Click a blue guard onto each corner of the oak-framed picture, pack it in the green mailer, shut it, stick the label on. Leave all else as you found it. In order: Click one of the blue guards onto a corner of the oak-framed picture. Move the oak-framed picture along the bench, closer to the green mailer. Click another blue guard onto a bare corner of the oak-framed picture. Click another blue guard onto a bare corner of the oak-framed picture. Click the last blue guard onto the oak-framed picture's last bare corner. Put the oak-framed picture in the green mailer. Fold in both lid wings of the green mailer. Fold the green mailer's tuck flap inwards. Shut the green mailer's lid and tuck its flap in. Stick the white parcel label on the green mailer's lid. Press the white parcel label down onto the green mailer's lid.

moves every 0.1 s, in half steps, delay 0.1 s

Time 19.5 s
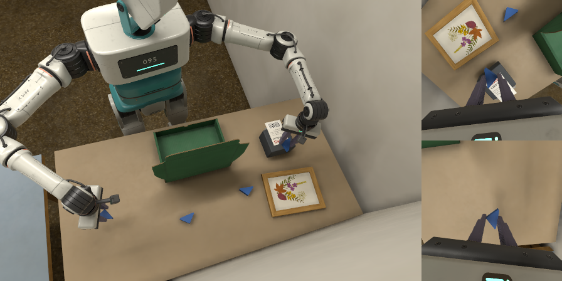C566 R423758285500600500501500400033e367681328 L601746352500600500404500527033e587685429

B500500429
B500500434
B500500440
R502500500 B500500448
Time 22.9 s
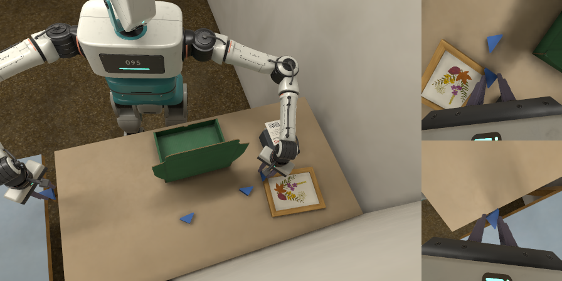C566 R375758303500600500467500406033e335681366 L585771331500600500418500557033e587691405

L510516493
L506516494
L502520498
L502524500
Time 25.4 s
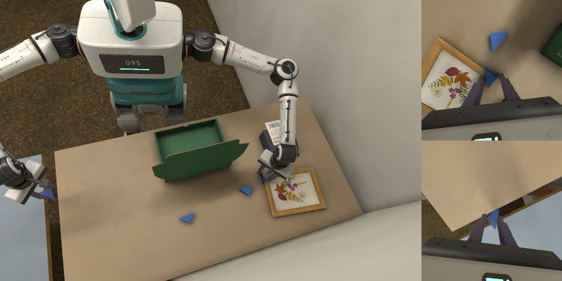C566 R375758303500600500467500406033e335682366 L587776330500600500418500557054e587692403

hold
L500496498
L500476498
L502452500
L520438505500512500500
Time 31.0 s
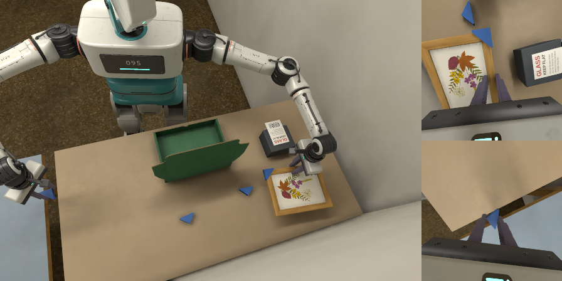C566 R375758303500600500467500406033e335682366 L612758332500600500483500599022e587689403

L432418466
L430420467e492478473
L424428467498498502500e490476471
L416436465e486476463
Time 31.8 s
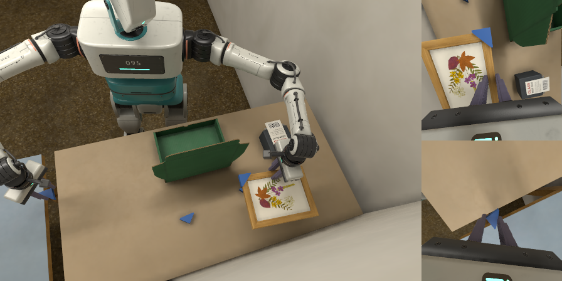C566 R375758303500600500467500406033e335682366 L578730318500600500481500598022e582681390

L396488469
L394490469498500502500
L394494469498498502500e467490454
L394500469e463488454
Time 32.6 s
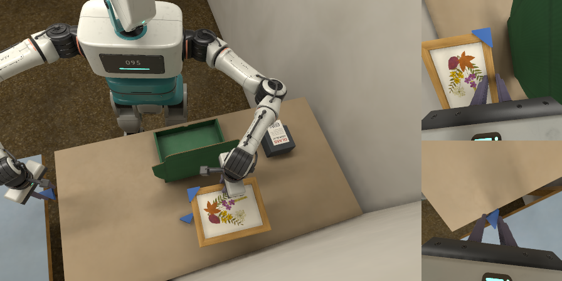C566 R375758303500600500467500406033e335681366 L532728304501600501478499597022e565678368

L396512471e439496454
L394512473498498500500
L393510475
L393512477
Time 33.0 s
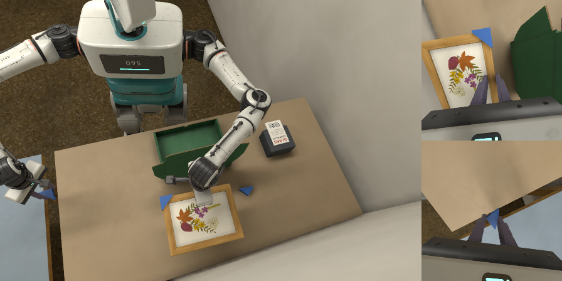C566 R375758303500600500467500406033e335682366 L509731298500600501476499597022e551678357

L395514479496498502500
L395514481
L393514483498498500500e413498478
L390514489e403496480
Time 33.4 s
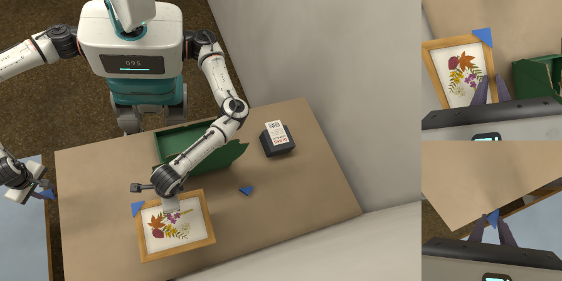C566 R375758303500600500467500406033e335682366 L485735293500600500475500597022e533680350

L392514493e407500488
L394514499496498500500e410504496
L393514509e408504500
L395516519e415504507
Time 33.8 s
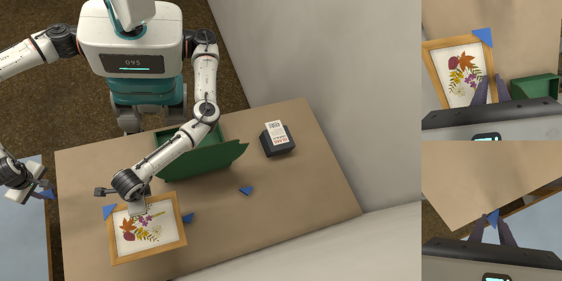C566 R375758303500600500467500406033e335681366 L461738292500600501473499596022e511680347

L402514536
L410512552496498500500
L425512571498498502500
L438514586
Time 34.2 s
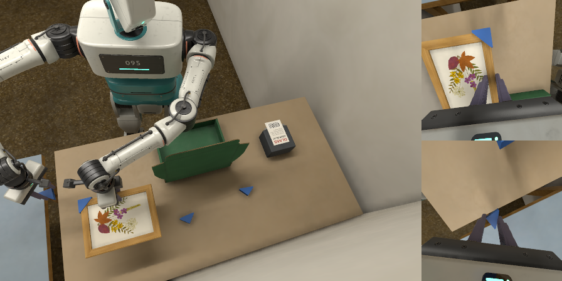C566 R375758303500600500467500406033e335682366 L439742299501600500472500596022e496681348

L450520593e508508497
L456530591500498500500
L469550576
L480572557
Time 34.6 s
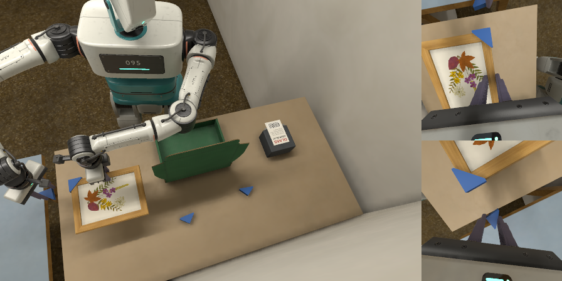C566 R375758303500600500467500406033e335681366 L427747319500600500471500596022e496684348

L494584532
L503584514
L504574504498498500500
L502564500e498528504
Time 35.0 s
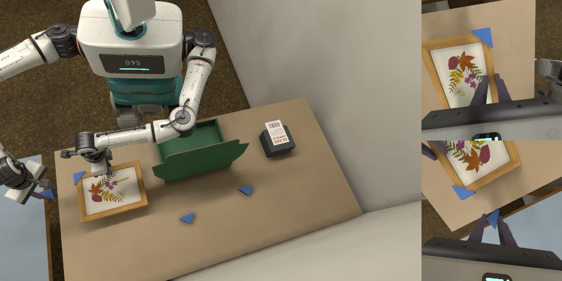C566 R375758303500600500467500406033e335681366 L425767328500600501471499596022e497697349

L500548498e496518504
L500534500e498516504
L500516500e498508502
Le498500500
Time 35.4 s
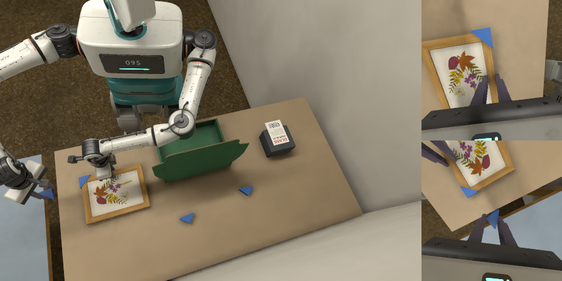C566 R375758303500600500467500406033e335681366 L425777328500600500470499595022e496700349

L500498500
hold
L500500500500500500532
hold
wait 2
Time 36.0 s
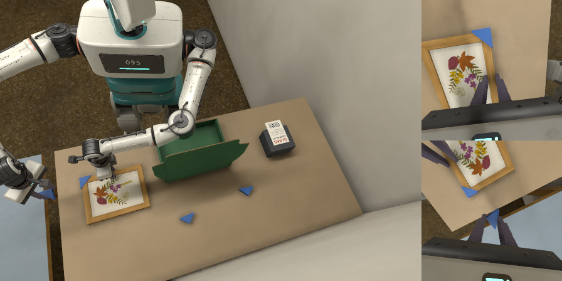C566 R375758303500600500467500406033e335681366 L425778328500600500470500595022e496700349

hold
hold
R502500498500504500500 L502496500
R508500493500518500500 L502476500
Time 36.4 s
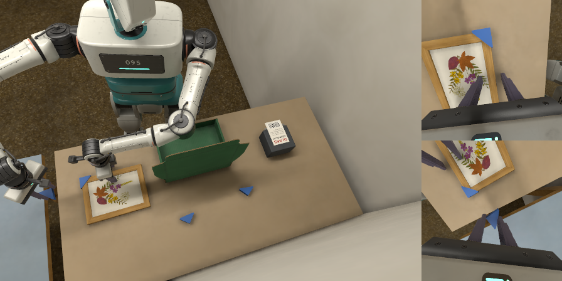C566 R375758303500600500466500406033e335681366 L425777328500600500470500595054e496700349

R519500487500536500500 L502450498
R525498480500556500500 L511430487500492500500
R532498476500570500500 L524424471500480500500
R534498474500576500500 L539428450502468500500e523456491
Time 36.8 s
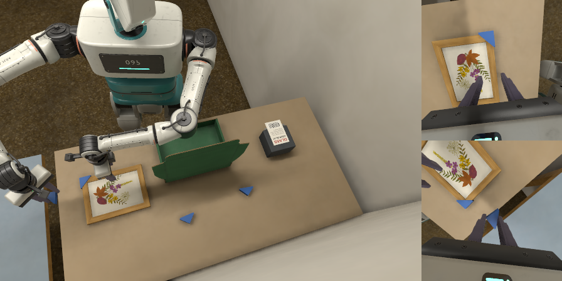C566 R380758299500600500437500422033e338681362 L427766326500600499466501594054e498696348

R532498474498578500500 L552434435502458500500
R530498476498578500500 L558436432500452500500
R529500478498578500500 L558438432500448500500
R529500478500578500500e531492478 L564442436500446498500
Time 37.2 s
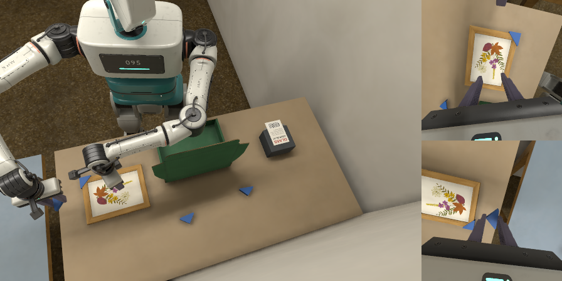C566 R387758294500600500405500470033e344681357 L438751312500600500437500578054e504687347

R527498478500578500500 L574448443500444498500
R527498480500578500500 L585456451500442500500
R527498480498578500500 L597466462500442500500
R527498478498578500500 L604478475500440500500e578488505
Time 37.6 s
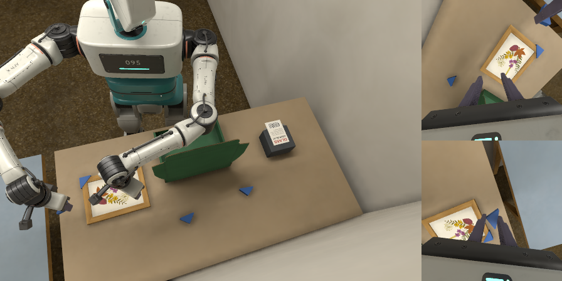C566 R393758290500600500404500529033e351680352 L455740300500600500410500544054e512682347

R527500478500578500500 L607486485498438500500e586486509
R527500480500580500500 L609494495500438498500
R527500480500578500500 L610500501502438498500
R527500478500578500500 L608504507500436500500
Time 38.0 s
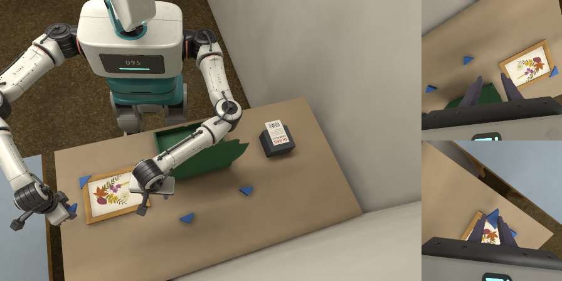C566 R399757285500600500438500578033e358680348 L479737297500600500400500498054e530680349

R527504478500578500500 L609508513500436500500
R529506478500578500500 L609512517502436500500
R529508478498578500500 L607516519502436498500e577506543
R525516480498578500500 L605518521502436498500e569504545
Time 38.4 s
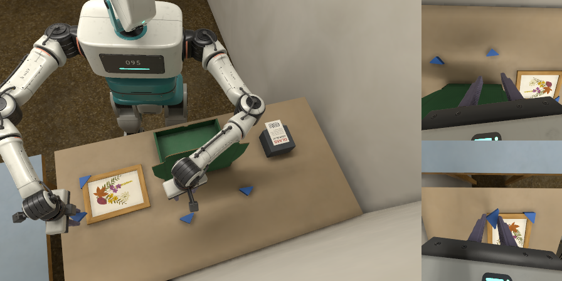C566 R405758280500600500492500600033e367681345 L503739300499600500413499451054e550683356

R519524485500574500500e535512490 L605518521500438500500e569506549
R510528493500558500500 L607520519500440500500
R504520496498540500500 L607520519500440500500
R500516502500522500500 L605526523502442500500
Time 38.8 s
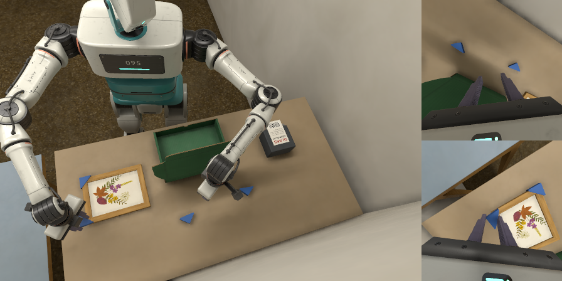C566 R409763277500600500540500591033e374683343 L527744305500600500445499416054e565684367

L603526521502444500500
L603532519500446498500
R500498500 L601538517500448498500
R500498500500500500500 L591552516500452500500e526512538
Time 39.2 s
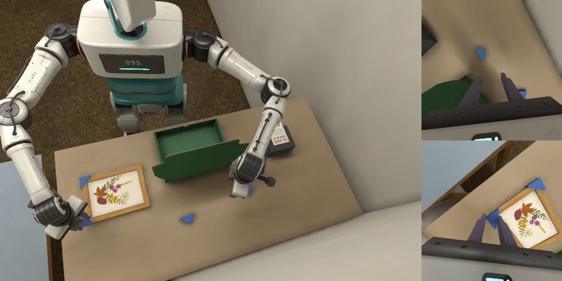C566 R409765277500600500546500589033e374684343 L550750309500600500485500401054e575687378

L579560513500456500500e520512533
L561552510500466498500e513512523
L542536507500476498500e507512514
L522520501500488500500e503504508
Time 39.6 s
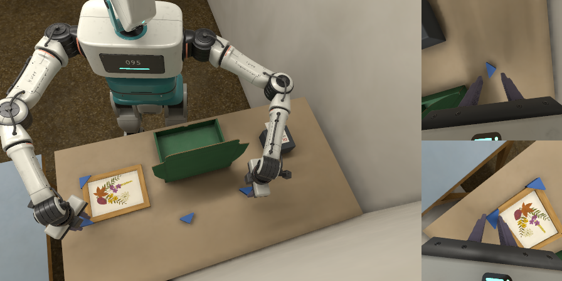C566 R409765277500600500546500589033e374684343 L566762312500600500515500401054e579690385

L506508500500496500500
L500504500
hold
hold
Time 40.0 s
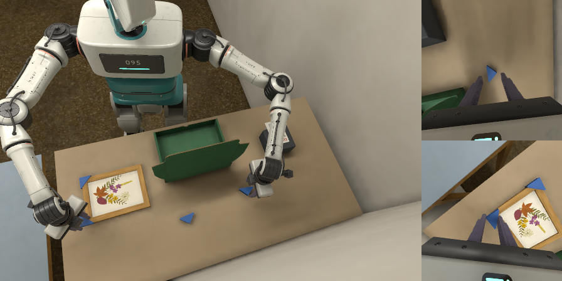C566 R409764277500600500546500589033e374684343 L567764312500600500519500402054e580691386

hold
R498520500
R498540500
R500544502
R502536502
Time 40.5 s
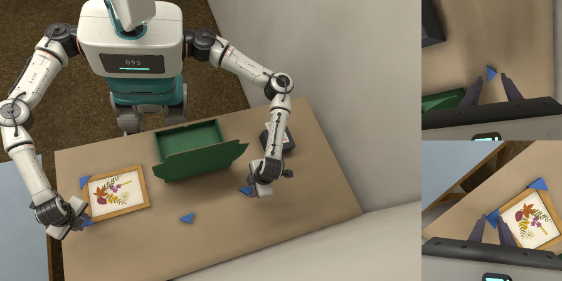C566 R409769277500600500546500589033e374686342 L567764312500600500519500402054e580691386

R501524508
R503514510
R504514506
R502522504
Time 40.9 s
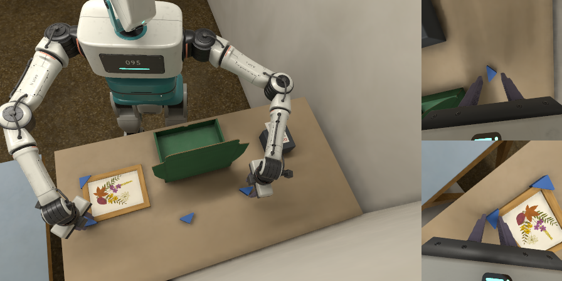C566 R409774279500600500546500589033e374689343 L567764312500600500519500402054e580691386

R500524500
R500532502
R500534502502498500500
R500532502
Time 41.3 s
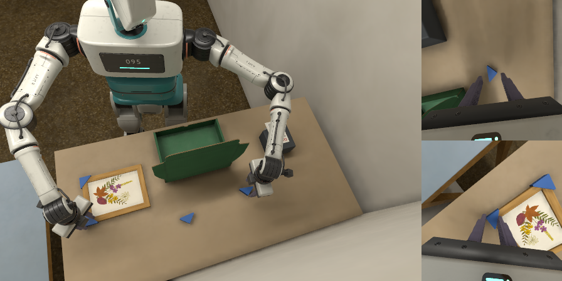C566 R409776279500600499546501589033e374690343 L567763313500600500519500402054e580691386

R500520502
R500506502 L498502496
R500496502
R500488502
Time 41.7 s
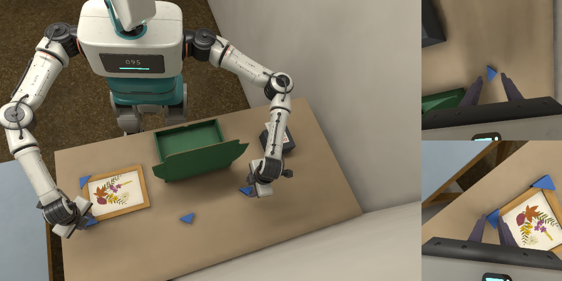C566 R409775279500600500546500589033e374690342 L567764312500600500519500402054e580691386

hold
R500494500
hold
hold
R500508500 L500520500
